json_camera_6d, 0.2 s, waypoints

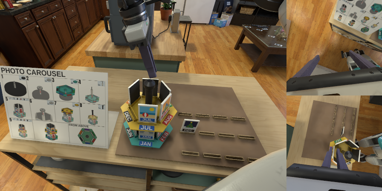R 31 -81 479, 30 70 65, -9 69 -71, 18. L -472 85 162, 0 72 69, 90 -30 32, 128. Base. Head -26 44. Camera 1349, 0 -72 -69
{"right": {"position": [0.031, -0.081, 0.479], "rotation": [0.951, -0.151, -0.271, -0.093, 0.695, -0.713], "gripper": 0.018}, "left": {"position": [-0.472, 0.085, 0.162], "rotation": [-0.439, -0.623, 0.647, 0.899, -0.304, 0.316], "gripper": 0.128}, "base": [0.000, 0.000, 0.000], "head": [-0.454, 0.767]}

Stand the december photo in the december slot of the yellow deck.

{"right": {"position": [0.133, -0.039, 0.453], "rotation": [0.983, -0.042, -0.176, -0.099, 0.691, -0.716], "gripper": 0.021}, "left": {"position": [-0.471, 0.085, 0.162], "rotation": [-0.439, -0.624, 0.647, 0.899, -0.304, 0.316], "gripper": 0.128}, "base": [0.000, 0.000, 0.000], "head": [-0.455, 0.767]}
